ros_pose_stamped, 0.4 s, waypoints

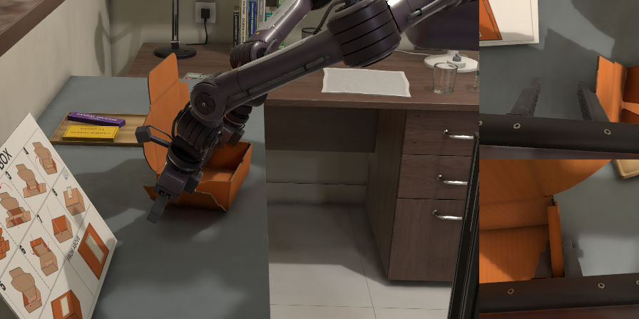R 567 -63 23, 50 -7 -86, -14 -99 0, 9. L 606 311 74, 41 -21 -89, -13 -98 17, 49. Base. Camera 348 1621 739, 7 -92 -39, -100 -9 2
right_pose: {position: {x: 0.5670, y: -0.0634, z: 0.0228}, orientation: {x: 0.963, y: -0.066, z: 0.262, w: 0.020}}
right_gripper: {position: 0.0089}
left_pose: {position: {x: 0.6064, y: 0.3109, z: 0.0741}, orientation: {x: 0.970, y: -0.045, z: 0.218, w: 0.096}}
left_gripper: {position: 0.0489}
base: {forward: 0.0000, left: 0.0000, turn_left: 0.000}

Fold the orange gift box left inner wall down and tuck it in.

right_pose: {position: {x: 0.5664, y: -0.0638, z: 0.0137}, orientation: {x: 0.959, y: -0.062, z: 0.276, w: 0.020}}
right_gripper: {position: 0.0049}
left_pose: {position: {x: 0.5985, y: 0.2486, z: 0.1039}, orientation: {x: 0.970, y: -0.042, z: 0.216, w: 0.103}}
left_gripper: {position: 0.0495}
